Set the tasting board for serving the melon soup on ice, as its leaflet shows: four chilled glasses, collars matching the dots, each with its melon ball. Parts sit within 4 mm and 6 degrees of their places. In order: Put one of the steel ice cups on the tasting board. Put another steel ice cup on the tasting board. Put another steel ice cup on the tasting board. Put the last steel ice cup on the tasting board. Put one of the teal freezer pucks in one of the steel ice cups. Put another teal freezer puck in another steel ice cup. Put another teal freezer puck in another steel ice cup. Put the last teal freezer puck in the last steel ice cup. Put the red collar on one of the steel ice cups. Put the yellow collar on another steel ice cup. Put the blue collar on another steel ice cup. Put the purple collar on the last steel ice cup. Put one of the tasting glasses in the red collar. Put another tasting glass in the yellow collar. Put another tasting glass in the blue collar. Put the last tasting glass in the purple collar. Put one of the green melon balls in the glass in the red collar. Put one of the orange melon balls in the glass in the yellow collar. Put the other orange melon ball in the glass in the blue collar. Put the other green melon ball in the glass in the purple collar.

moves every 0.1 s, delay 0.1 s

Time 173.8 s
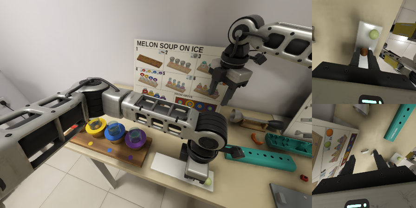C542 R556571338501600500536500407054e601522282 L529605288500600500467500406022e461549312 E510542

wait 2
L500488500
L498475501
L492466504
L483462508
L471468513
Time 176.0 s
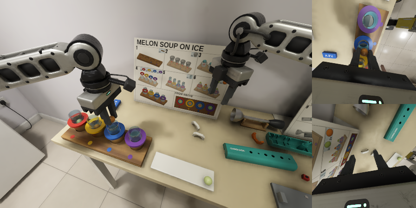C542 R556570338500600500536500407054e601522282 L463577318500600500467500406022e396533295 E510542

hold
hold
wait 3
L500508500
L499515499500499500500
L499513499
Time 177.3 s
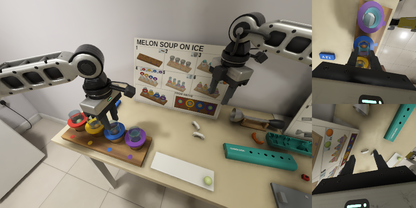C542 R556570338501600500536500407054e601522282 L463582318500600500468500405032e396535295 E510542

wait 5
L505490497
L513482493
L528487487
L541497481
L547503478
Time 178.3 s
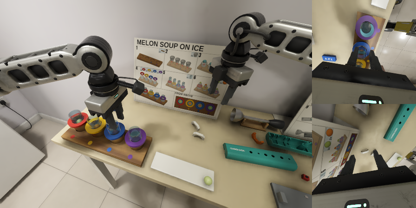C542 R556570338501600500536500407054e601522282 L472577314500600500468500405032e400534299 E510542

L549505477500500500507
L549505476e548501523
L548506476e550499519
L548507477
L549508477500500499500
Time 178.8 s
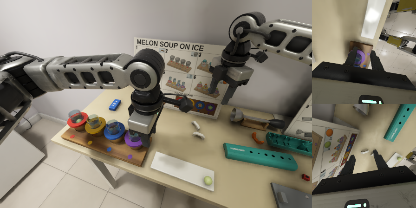C542 R556569338501600500536500407054e601521282 L499580301499600500468500405039e426535313 E510542

L549508477
L548508477
L548508476
L547508477
L542508480
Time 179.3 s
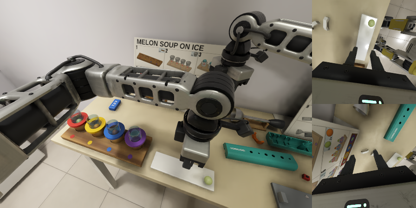C542 R556569338501600500536500407054e601522282 L528585287500600500468500405039e462537314 E510542

L536509483
L526509488
L517508492
L508504496
L503501499
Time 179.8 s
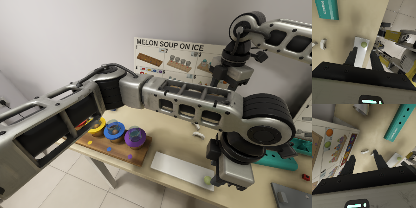C542 R556569338501600500536500407054e601522282 L541589281500600500468500405039e475539310 E510542

hold
hold
hold
L498512501
L496524501
L497529501
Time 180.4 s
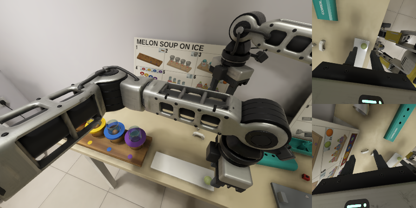C542 R556569338501600500536500407054e601522282 L541594281500600500468500405039e474542310 E510542

L499527501
L500520500
L500512500
L500506500
hold
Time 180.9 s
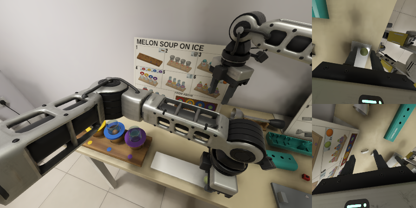C542 R556569338501600500536500407054e601522282 L540603281500600500468500405039e473547309 E510542

hold
L500500500500500500481
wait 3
L500500500500500500497
hold
hold
L500487500
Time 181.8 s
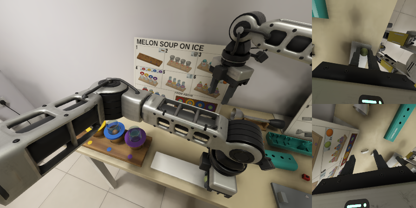C542 R556569338501600500536500407054e601522282 L540604281500600500468500405023e473547309 E510542

L498473501
L490464505e492478507
L480462511
L468469517
L459480522
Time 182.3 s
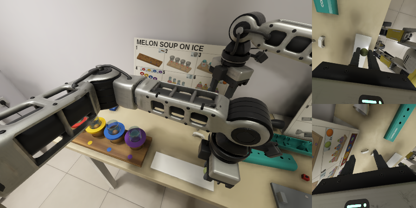C542 R556570338500600500536500407054e601522282 L534588285501600500468500405023e465538313 E510542

L454487525
L453490525
L452491525
L453491525
L453491525
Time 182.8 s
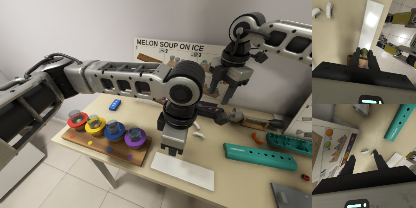C542 R556570338500600500536500407054e601522282 L511581297501600500468500405023e442536315 E510542

L454492525
L458493523
L464495519
L474497514
L482499510
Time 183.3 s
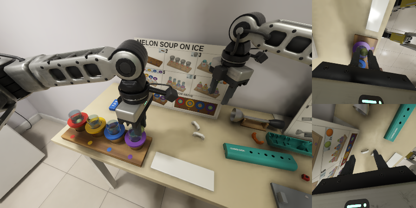C542 R556569338500600500536500407054e601522282 L487577309501600500468500405023e416535309 E510542

L491500505
hold
L500500500
hold
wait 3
L501508499
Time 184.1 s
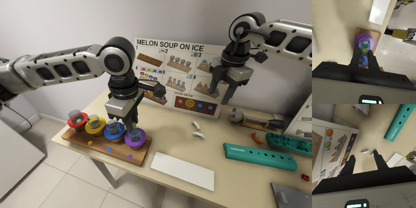C542 R556569338501600500536500407054e601522282 L483577312500600500468500405023e412534307 E510542

L502516499
L502514499
L501506500500500500509
L500502500
hold
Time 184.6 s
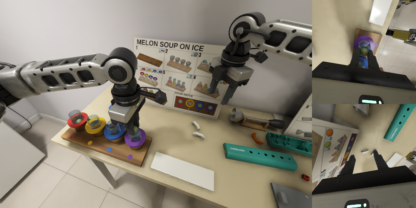C542 R556569338501600500536500407054e601522282 L483582312500600500468500405032e412537307 E510542

hold
hold
hold
hold
hold
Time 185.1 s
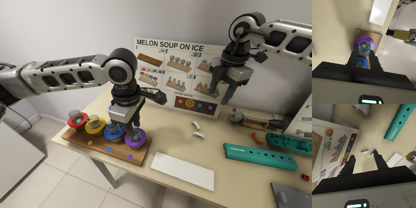C542 R556569338501600500536500407054e601522282 L483582312500600500468500405032e412537307 E510542

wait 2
L500490503e500490501
L500481508e502487502
L502479520
L503482532
L504484540
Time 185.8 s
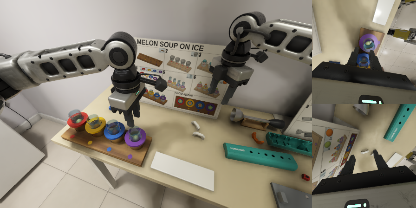C542 R556569338501600500536500407054e601522282 L484575318500600500468500405032e413533307 E510542

L504486543500500500540
L504487543501500500540
L504488541501500500540
L503489536501500500539
L503491531
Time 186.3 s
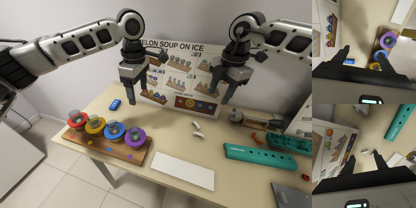C542 R556569338501600500536500407054e601522282 L486567342500600499467499405110e422529312 E510542

L502493523
L501496515
L501498508
L500499503
hold
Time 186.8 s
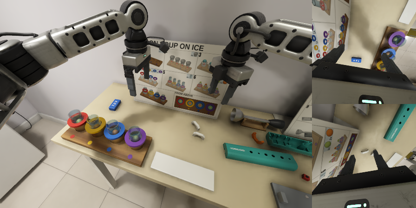C542 R556569338501600500536500407054e601522282 L486565350500600500467500405110e427527313 E510542

hold
hold
hold
hold
hold
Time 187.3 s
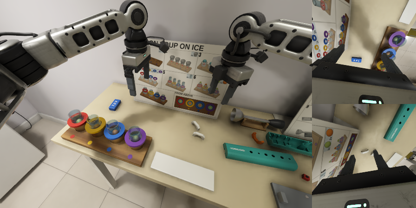C542 R556569338501600500536500407054e601522282 L486565350500600500468500405110e426527313 E510542

hold
hold
hold
hold
hold
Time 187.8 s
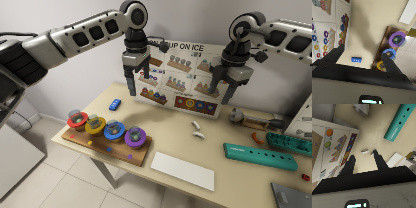C542 R556569338501600500536500407054e601522282 L486565350500600500468500405110e426527313 E510542

done
